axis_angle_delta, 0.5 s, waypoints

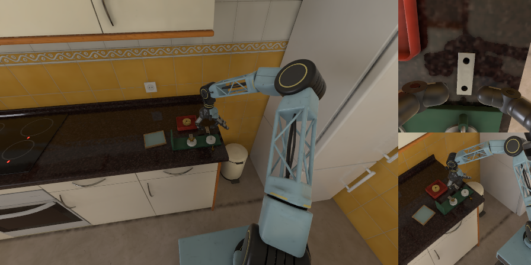R 800 0 29, 1 0 -100, -1 -100 0, 32, tips 0 -31 159, 30 122 160, 0 25 160, -30 125 157. Camera 21 190 764, 71 -12 -70, -17 -99 0

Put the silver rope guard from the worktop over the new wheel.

position: 0.0 -0.2 -1.4; rotation: -0.47 -0.63 -0.62 0.3; gripper: 3.1; thumb: 0.0 0.2 -0.1; index: 0.0 0.2 -0.2; middle: 0.0 0.1 0.1; ring: 0.0 0.0 0.0
